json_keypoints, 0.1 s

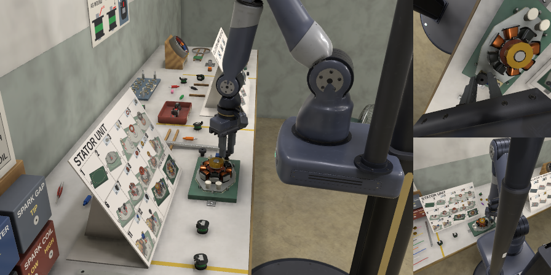R 329 -18 862, 1 0 -100, 57 82 0, 24. Base. Camera 148 1086 1483, 19 -87 -46, -97 -22 2
{"arm": {"points": [328.0, -17.9, 982.5, 316.2, -36.6, 862.5, 341.3, -0.2, 862.5]}, "base": [0.0, 0.0, 0.000]}

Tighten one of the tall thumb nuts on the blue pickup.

{"arm": {"points": [327.9, -18.3, 982.1, 311.8, -40.2, 862.0, 344.3, 4.4, 862.2]}, "base": [-0.1, 0.0, 0.000]}
